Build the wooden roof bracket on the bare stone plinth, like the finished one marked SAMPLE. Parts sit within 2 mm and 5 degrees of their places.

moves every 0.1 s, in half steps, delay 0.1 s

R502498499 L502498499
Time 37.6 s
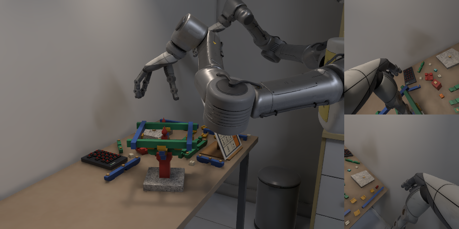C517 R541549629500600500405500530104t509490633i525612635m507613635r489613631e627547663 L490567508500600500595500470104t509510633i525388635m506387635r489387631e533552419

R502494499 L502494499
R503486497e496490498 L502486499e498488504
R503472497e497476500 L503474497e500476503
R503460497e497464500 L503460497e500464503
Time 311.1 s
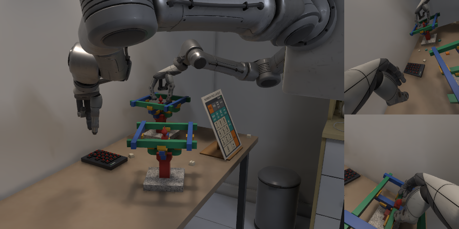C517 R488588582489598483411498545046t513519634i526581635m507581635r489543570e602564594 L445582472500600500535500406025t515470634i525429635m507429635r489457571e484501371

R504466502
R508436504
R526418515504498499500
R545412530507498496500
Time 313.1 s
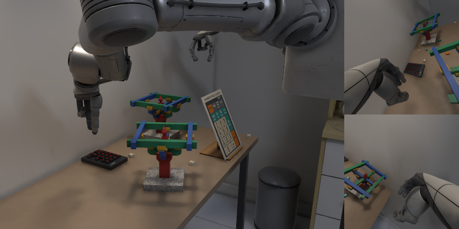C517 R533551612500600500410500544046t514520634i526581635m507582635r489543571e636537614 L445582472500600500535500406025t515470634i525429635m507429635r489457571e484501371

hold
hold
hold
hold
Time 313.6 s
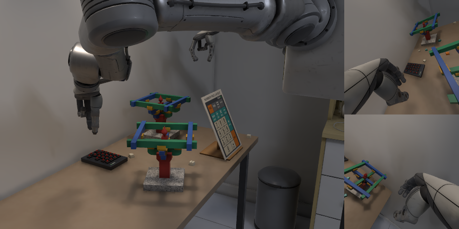C517 R533551612500600500410500544046t514520634i526581635m507582635r489543571e636537614 L445582472500600500535500406025t515470634i525429635m507429635r489457571e484501371

done
